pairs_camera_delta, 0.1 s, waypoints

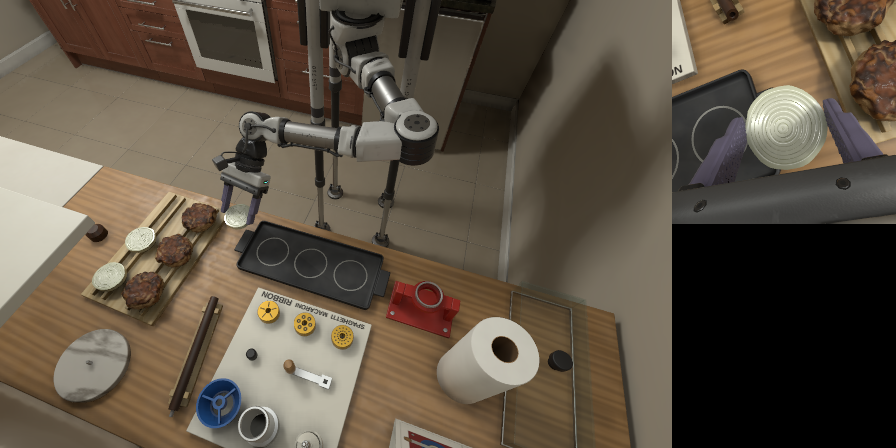R -251 -27 861, -30 90 32, -88 -39 27, 70. Base. Camera 786, 0 -56 -83

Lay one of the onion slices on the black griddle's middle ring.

position x=+60 y=+18 z=-4 rotation rx=+0.0 ry=-4.8 rz=-7.0 grip=-2 | base forward=+0 left=+0 turn_left=+0.0
